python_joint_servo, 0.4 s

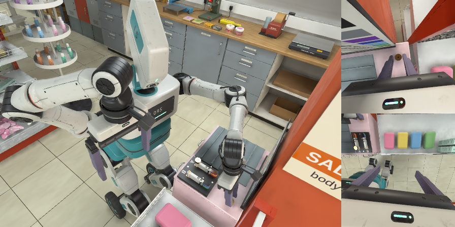R joints -9 143 46 82 -36 115 -148, 336 -285 307, 0 0 -100, 0 -100 0, 128. L joints 106 7 -95 70 -87 88 -108, 564 8 22, 24 4 -97, 16 -99 0, 34. Torso joints 215. Base. Camera 645 -452 785, -51 54 -67, 69 72 6
right.servo_j([-0.161, 2.497, 0.796, 1.432, -0.622, 2.001, -2.581])
right.gripper.move(0.128)
left.servo_j([1.846, 0.114, -1.666, 1.219, -1.523, 1.530, -1.885])
left.gripper.move(0.034)
torso.move(0.215)
base.move(0.000, 0.000, 0.000)

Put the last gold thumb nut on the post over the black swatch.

left.servo_j([1.829, 0.114, -1.675, 1.225, -1.535, 1.514, -1.878])
